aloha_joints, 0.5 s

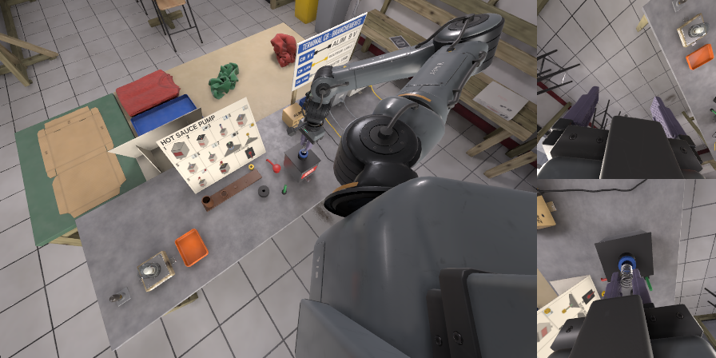R joints 81 127 -114 125 -60 -13 -143, 103 -546 1037, 0 0 -100, -71 70 0, 22. L joints -28 130 30 117 -69 28 142, 423 358 1284, 0 0 -100, 0 -100 0, 94. Torso joints 767. Base. Head -79 66. Camera 171 -59 1717, 8 -40 -91, -98 -19 0
[-0.497, 2.264, 0.522, 2.037, -1.200, 0.487, 2.479, 1.00, 1.411, 2.224, -1.997, 2.180, -1.052, -0.223, -2.491, 0.24, 0.767, 0.000, 0.000, 0.000, -1.381, 1.147]

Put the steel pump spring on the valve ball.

[-0.497, 2.264, 0.522, 2.037, -1.200, 0.487, 2.479, 1.00, 1.421, 2.177, -2.099, 2.136, -0.960, -0.255, -2.511, 0.01, 0.767, 0.000, 0.000, 0.000, -1.381, 1.147]
